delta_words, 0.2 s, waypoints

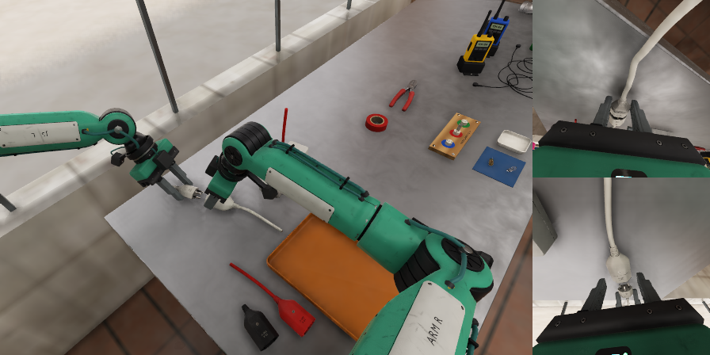R -146 579 453, -45 88 16, -35 -1 -94, 56. L -236 598 485, 50 85 -18, 36 -2 93, 34. Camera 622, -3 76 65, 100 4 0

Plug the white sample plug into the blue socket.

R right 19 up 23 near 4 ccw 2 tipright 1 open 3 L right 11 up 29 away 1 tipaway 5 cw 4 tipleft 2 close 34
